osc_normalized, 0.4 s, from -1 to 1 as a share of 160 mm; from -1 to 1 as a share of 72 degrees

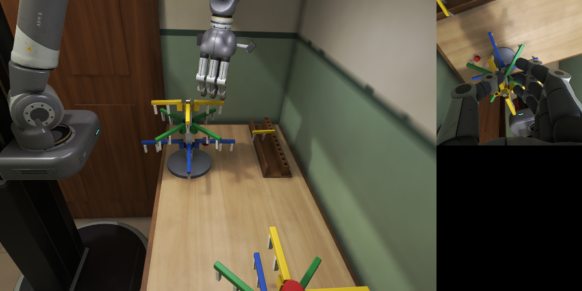R 561 73 337, -6 -6 -100, -32 -95 7, 19, tips 0 -22 175, 30 20 178, 0 20 178, -30 20 178. Base. Camera 512 -699 675, 7 81 -58, 100 -6 4

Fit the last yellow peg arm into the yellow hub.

[0.303, 0.253, -0.120, -0.002, 0.005, 0.563, 0.76, 0.000, 0.000, 0.000, 0.000, 0.000, 0.000, 0.000, 0.000, 0.000, 0.000, 0.000, 0.000, 0.000, 0.000, 0.000]
